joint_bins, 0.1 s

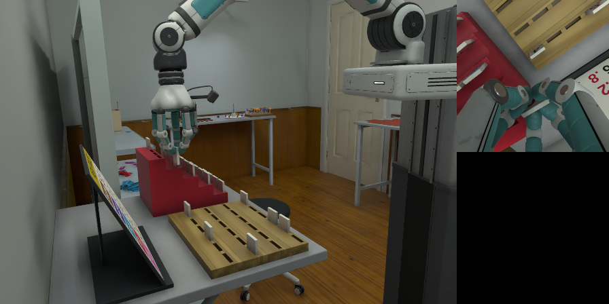R joints -13 50 79 5 51 -12, 676 164 163, -1 7 -100, 93 37 1, 11, tips 0 -12 145, 12 -6 146, 7 12 146, -8 13 146, -12 -6 146. Torso joints 879. Camera 596 967 324, -5 -98 -22, -100 6 -3

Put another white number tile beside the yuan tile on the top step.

136 129 122 130 133 120 0 128 128 128 128 128 128 128 128 128 128 128 128 128 128 128 128
